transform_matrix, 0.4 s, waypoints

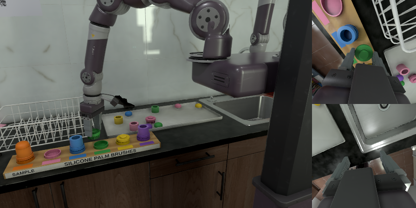R 327 -244 200, 12 -3 -99, -21 -98 0, 94. L 327 533 89, 7 8 -99, 79 -61 0, 53. Base. Camera -492 554 451, 89 -32 -31, -34 -94 -2
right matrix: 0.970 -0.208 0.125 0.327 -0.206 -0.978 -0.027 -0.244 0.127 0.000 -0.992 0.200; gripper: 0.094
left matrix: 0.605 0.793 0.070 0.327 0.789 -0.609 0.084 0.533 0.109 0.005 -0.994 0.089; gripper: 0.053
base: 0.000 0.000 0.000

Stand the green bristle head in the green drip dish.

right matrix: 0.970 -0.208 0.125 0.326 -0.206 -0.978 -0.025 -0.245 0.128 -0.002 -0.992 0.200
left matrix: 0.605 0.793 0.071 0.315 0.789 -0.609 0.083 0.516 0.109 0.005 -0.994 0.084; gripper: 0.049
